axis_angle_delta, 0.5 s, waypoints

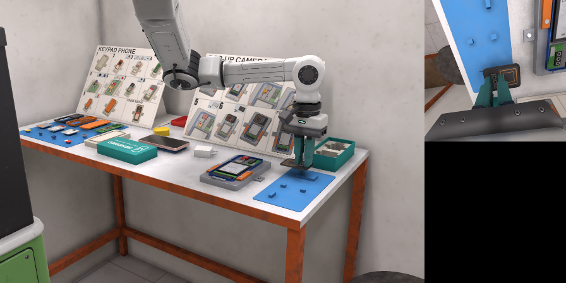R 654 -200 47, 0 0 -100, 2 100 0, 15. Base. Camera -297 -547 432, 79 52 -32, 55 -84 -1

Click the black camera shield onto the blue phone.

position: -1.6 9.7 0.5; rotation: 0.39 -0.05 -0.92 0.9; gripper: 0.0
base: 0.0 0.0 0.0
